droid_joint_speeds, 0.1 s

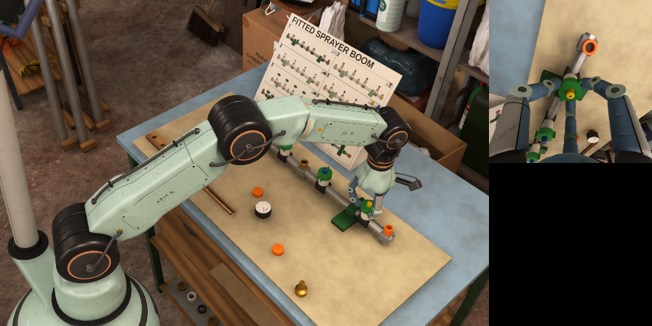R joints 21 47 58 3 68 165, 595 -227 91, 0 0 -100, -99 11 0, 33, tips 0 -25 146, 21 12 147, -20 12 146. Torso joints 280. Base. Camera -195 -682 1104, 46 54 -71, 76 -65 0

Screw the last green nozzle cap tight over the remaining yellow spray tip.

[0.00, 0.00, -0.01, 0.00, 0.01, -0.26, 0.73, 0.000, -0.025, 0.002, 0.016, 0.005, 0.002, -0.014, 0.013, 0.004, 0.000, 0.000, 0.000, 0.00]
